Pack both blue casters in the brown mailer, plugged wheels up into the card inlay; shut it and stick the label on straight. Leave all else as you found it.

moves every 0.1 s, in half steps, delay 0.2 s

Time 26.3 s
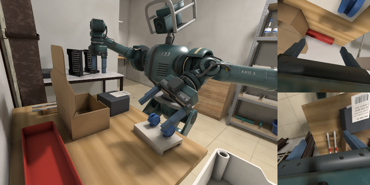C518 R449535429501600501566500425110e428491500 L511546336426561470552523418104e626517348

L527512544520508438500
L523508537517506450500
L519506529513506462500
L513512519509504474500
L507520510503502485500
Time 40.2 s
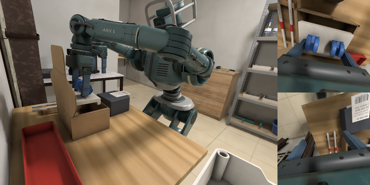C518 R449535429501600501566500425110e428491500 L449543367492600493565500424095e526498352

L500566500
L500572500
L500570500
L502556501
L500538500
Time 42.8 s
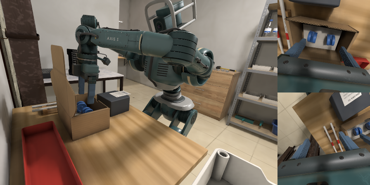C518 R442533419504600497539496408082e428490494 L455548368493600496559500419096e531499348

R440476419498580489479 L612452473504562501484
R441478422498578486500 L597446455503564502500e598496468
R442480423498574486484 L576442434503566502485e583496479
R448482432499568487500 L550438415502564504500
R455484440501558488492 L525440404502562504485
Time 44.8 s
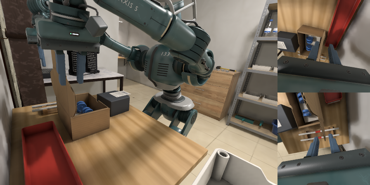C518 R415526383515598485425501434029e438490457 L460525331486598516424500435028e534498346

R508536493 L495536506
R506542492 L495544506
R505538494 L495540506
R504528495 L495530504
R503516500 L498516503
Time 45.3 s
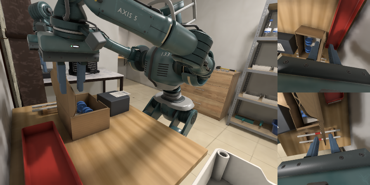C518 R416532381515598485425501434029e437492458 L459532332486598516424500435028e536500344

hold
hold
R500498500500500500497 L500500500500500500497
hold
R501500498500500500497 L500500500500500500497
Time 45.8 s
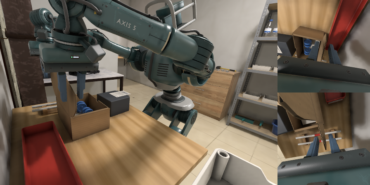C518 R416536381515598485425501434029e436494458 L459536332486598516424500435028e536503343

hold
R500500500500500500497 L500500500500500500497
hold
R500500500500500500497 L500500500500500500497
hold
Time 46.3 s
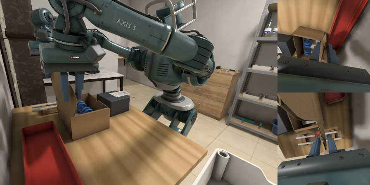C518 R417536381515598485425501434021e436494458 L459536332486598516424500435020e536503343

R500500500500500500497 L500500500500500500497
hold
R500500500500500500497 L500500500500500500497
hold
R500500500500500500497 L500500500500500500497
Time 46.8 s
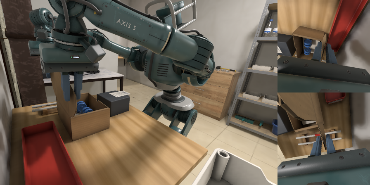C518 R417536381515598485425501434015e436494458 L459536332486598516424500435014e536503343

hold
R500500500500500500497 L500500500500500500497
hold
hold
hold
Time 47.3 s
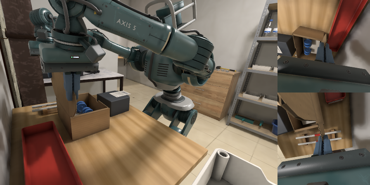C518 R417536381515598485425501434003e436494458 L459536332486598516424500435003e536503343

R500500500499504502500 L502498501500496500500
R500500503499508502500 L503498502500490500507
R504500505500516500500 L505498504500484500500
R505500506502522501500 L505500506501478498500
R510500507502530501500e495482524 L507500508501470498500
R511500508500534500500 L510498510500466500500
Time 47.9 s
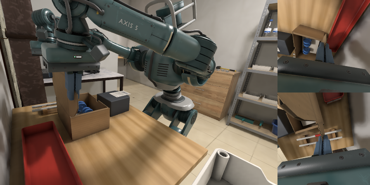C518 R417536381513598483420500440003e435494460 L459536333485598515430500429002e538503342

R512500507500536500500 L509498511500464500500
R511500505500536500500 L506500512500464500500
R512500504500536500500 L506500512500464500500
R512500504502536501500 L506500512500464500500
R513500502502536501500 L505500514501464498500e510490497
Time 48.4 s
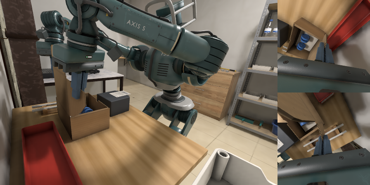C518 R420536383508598481407501464003e434490466 L461536335482598510452500412003e543503339

R513500502500536500500 L503498512501464498500
R514500501500536500500 L502498514500464500500
R514500501500536500500 L502500514500462500500
R514500501500536500500 L502500514500462500500
R516500499499536502500 L501500516500464500500
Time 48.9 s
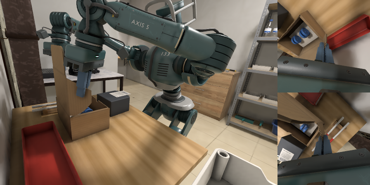C518 R424536384500598479400500499003e434486469 L462536339479598503486500401003e547502338

R514500498499536502500 L501500516499464502500
R516500499498536503500e513476499 L501502516498464503500
R516502499495536504500 L501502516496466505500
R518504499494536505500 L501502516495466506500e507488500
R517504497492534507500 L500504517496466509500
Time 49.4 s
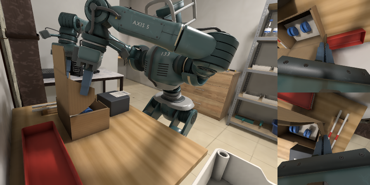C518 R427537384492597479405499532003e436482470 L463536343478597494519499402003e548501338

R517506497491534509500 L500504517495466511500
R517506500489534509500 L501506518495468511500
R517508500487532508500 L501506518495468514500
R518508499484530508500 L501508518494468515500
R517510497483530510500 L501510516493470517500
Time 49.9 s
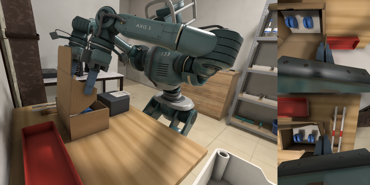C518 R432538383478594475420497560003e439476471 L463537347472594482548497412003e550499337

R516512499481528513500 L503510517490472520500
R516514502479526515500e525470496 L504512515489474522500e508496499
R515516503478522516500e528470496 L504516515488478523500e510498497
R514520505477518518500e525476493 L505518514487484525500
R512524507475512521500e512490494 L508522513483490527500
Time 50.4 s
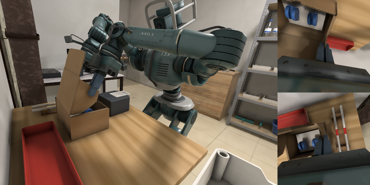C518 R436540383463587468436500577003e444470471 L463540351463587467568500426003e552499337

R511524508475506524500e496506492 L509522511480496527500
R509524509478500526500e485522489 L510522510478500526500
R507526508478498526500e481530486 L510522507478502523500
R502524507484496525500e486528482 L509522504479504519500
R501518506489494522500e493518482 L506516502481508513500
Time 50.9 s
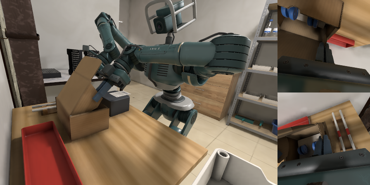C518 R439546385442567453441505580003e445469469 L465546354445566449572506431003e554502335

R499512504495494516500 L506510499485508507500
R499508504497494510500 L504506501489506505500
hold
hold
L500500500
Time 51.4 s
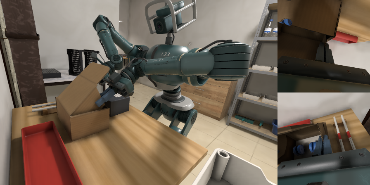C518 R439550387436554445436503577003e443473466 L467549354437553444568503427003e556506334

L500500500500502500500
R500502500
hold
R500502500500500500526
hold
hold
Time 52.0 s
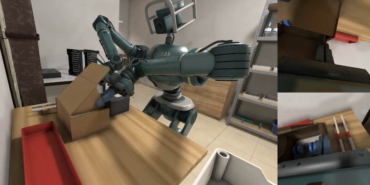C518 R439550387436553445436502577004e443473466 L467549354437553444567502426003e556506334

hold
hold
hold
R500498500
R504492508
R513484519
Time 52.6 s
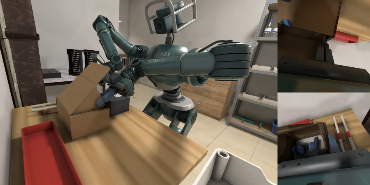C518 R439550387436553445436502576029e443473466 L467549354436553444567502426003e556506334

R527468534
R538450543501498498508e519458541
R547424537501496496500e528446557
R554404524503492492515e531446570
R558394512503488490500e529452576
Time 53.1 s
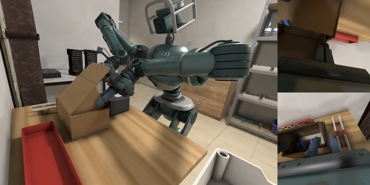C518 R446542394437554444435502576035e445468472 L467549354436553444567502426003e556506334

R552392503502486487514e523466574
R520410483504478481500e492500569
R482434460506470472515e463532554
R448468432504466468500e443554520
R435492413501464471510e441564482
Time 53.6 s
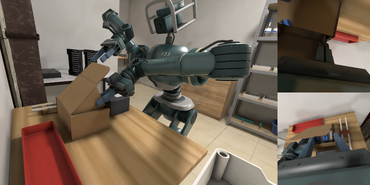C518 R456516394454563438425510566064e450459491 L467549354436553444567502426003e556506334

R443502394500468476500
R460504385500472480510
R478518387498468479500
R485538405500464473509
R488564439503460465500
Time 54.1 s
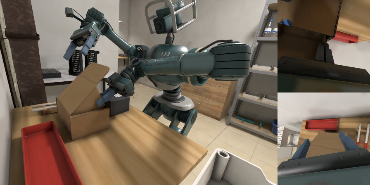C518 R443514369489571430414529543088e438473484 L467549354436553444567502426003e556506334

R494584468506458462508
R496590485505456462500
R499586492505458462505
R500576493505462466500
R502566494503468472500
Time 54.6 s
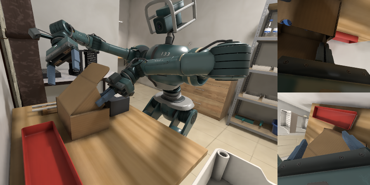C518 R441531357538569438418556513108e430500467 L467549354437553444567502426003e556506334

R514556495501480481500
R522550497501490491500
R521536498501496496500
R517522497500498500500
R508510499
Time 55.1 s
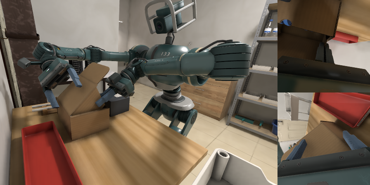C518 R444547356562560449429571498109e433516455 L467549354437553444567502426003e556506334

R503504500
hold
hold
L500500500500500500526
hold
hold
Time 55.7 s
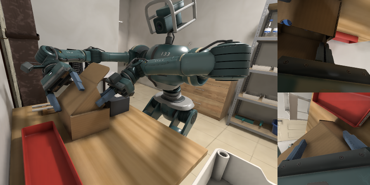C518 R446549355562560449429571498109e433518455 L467549354436553444567502426003e556506334

hold
hold
hold
L502498501
L509492504
L521484513
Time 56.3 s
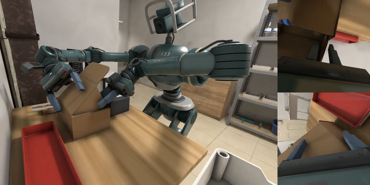C518 R446549355562560449429571498109e433518455 L467549354436553444567502426029e556506334

L534468528507498500500
L534454545516498499494e509470504
L504452560530496497500e485466511
L469456569545496496490e464474516
L461458573558496495500e465488514
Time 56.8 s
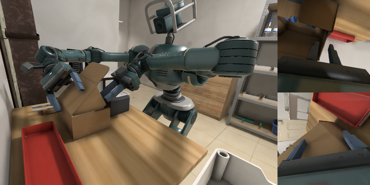C518 R446549355562560449429571498109e433518455 L473543360437556446568506427028e558502334

L480454575561494498496e481490509
L520450571562494500500
L556446566562496506496
L568444557563496509500
L556444546562494510500
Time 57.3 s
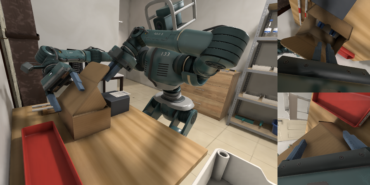C518 R446549355562560449429571498109e433518455 L470531379441577477571537441014e553498336

L513452519561492512500
L468462489559492514496
L435468467558494515500
L423472459554494517495e502548494
L430480464544494515500e492540497
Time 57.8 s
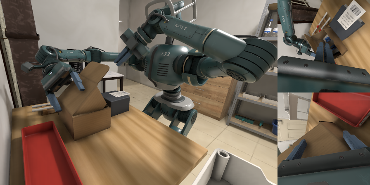C518 R446549355562560449429571498109e433518455 L477517387433572516568569475002e567505332

L446490473535494510500e491530499
L472508487522498507500
L492522497509498504500
L503524502
L505520506499500502500
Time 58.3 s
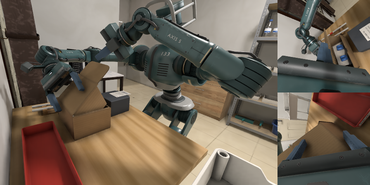C518 R446549355562560449429571498109e433518455 L462513379425555537561579506000e566515331

L505514504496504502500
R500500500 L505512504489508505500
L505512506481512509500
L507514508473518513500
L509516509465524514500
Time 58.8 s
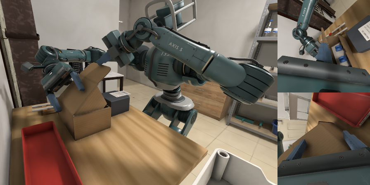C518 R446549356562560449429571498109e433518455 L463517380424553538559581504000e568518331

L510518510460526518500
L510520510459528519500
L509520509459530519500
L507520508457530518500
L507522508459528519500
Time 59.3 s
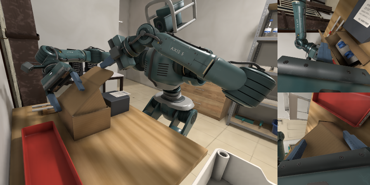C518 R446549356562560450429570498109e433518455 L465521383424553537542584467000e570520331

L508526506459528519500
L506530505459528519500e513504499
L505534504459528519500
L502534501459528519500
L500538497457528518500
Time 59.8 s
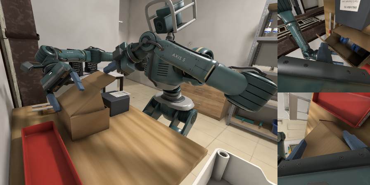C518 R445549355561561449429570498109e433518455 L468527386424553538514570430000e572522330

L498538493457526518500
L493546490457526521500
L488552486457528521500
L481556481457528521500
L477552478457528521500
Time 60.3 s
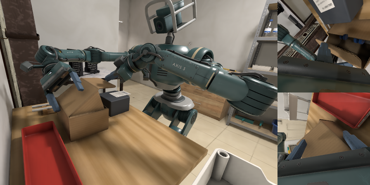C518 R445549355561561449428570497110e433518455 L468536386424553538482539410000e575525331

L476546475459528519500
L474538474459528519500
L476528475463524517500
L478522476469520515500
L483514483477514511500
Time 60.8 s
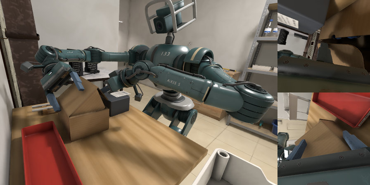C518 R445549355561561449429570498109e433518455 L463548381424554538455499411000e574531331

L488508489484510508500
L494504495492506504500
hold
hold
hold
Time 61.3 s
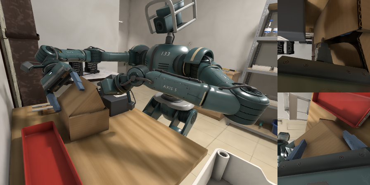C518 R445549355561561449429570498109e433518455 L459551377424553537446478419000e572532332

R504502501498496499500
R505502504496494502500
R505504506491490506500
R509506509489486509500
R509510511486484512500
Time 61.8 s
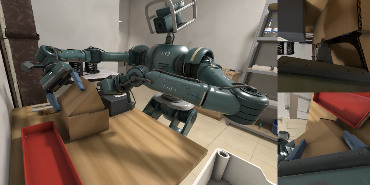C518 R446549356562560449428569494109e433518455 L459552377424553537446478419000e572532332

R509512511485482514500
R508514513485482517500
R506514512487484515500
R507514510489488512500
R508512506494490508500 L498494499
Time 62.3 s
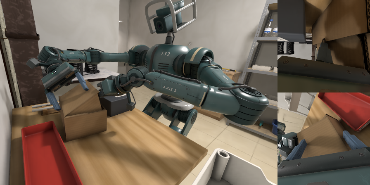C518 R446549358562560449423560477109e431519459 L459552377424553537446479419000e572532332

L506490499
L516484499
R504512501499498504500 L533478499
R502510501499498504500 L547474500
R502506504495494506500 L554472500e554476497
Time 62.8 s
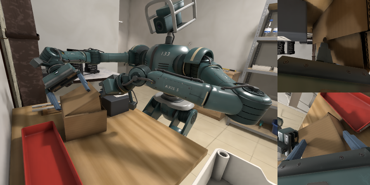C518 R447550359563559449423556471109e431520460 L461551377424553537445479419000e574532332

R502506507491490509500 L552474503
R503508510485486514500 L540480502
R501512513480480517500 L527486500
R501514516476476522500 L514494501
R500516517473474523500
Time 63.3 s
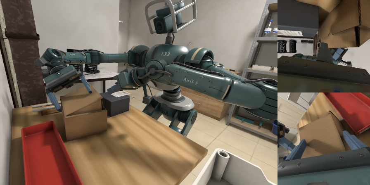C518 R448551361562560449422547460109e430522461 L474545377424553537445479419000e586527331

R499514514473474523500
R498516513476476520500
R497512510482482514500
R498510506487488511500
hold
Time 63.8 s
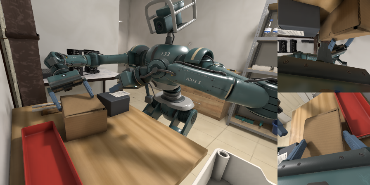C518 R448555365562560450427522435109e429525466 L475544377424553537445479419000e587527332

hold
R500500500
hold
R499498502
R492490504
R483478510
R471454519
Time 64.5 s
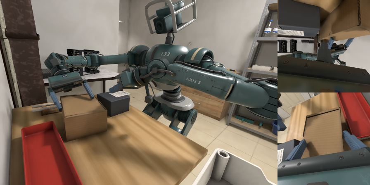C518 R447555366562560450429517432109e428526467 L475544377424553538445479419000e587527332

R460434531
R451424546500498500500e489460529
R448436558e486464539
R452484556
R461534546
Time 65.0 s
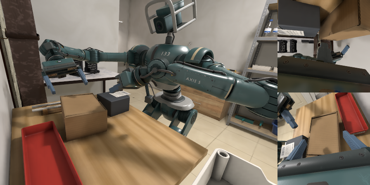C518 R439543372562560450429517432109e426520471 L475544377424553538445479419000e587526332

R474548528
R485536517
R495520506
R499508502
hold
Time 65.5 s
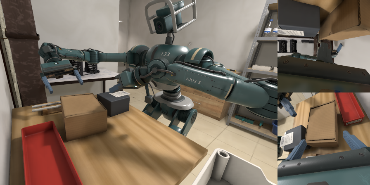C518 R430546382563560450429517431109e424522479 L475544377424553538445479419000e587527332

hold
B497502503
B490508513
B481516527
B472523539
B465528547
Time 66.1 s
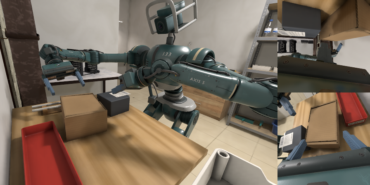C518 R435547380564560452431517430109e426522477 L480544376424554536447479418000e591527332

B462530551
B463529551
B468526545
B475520535
B485512521
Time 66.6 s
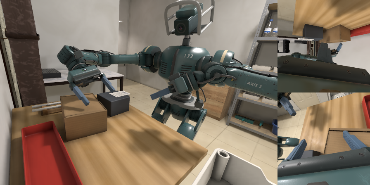C518 R474547364571560464444517419109e447522459 L519544367418553522462479410000e634527343

hold
hold
hold
hold
hold
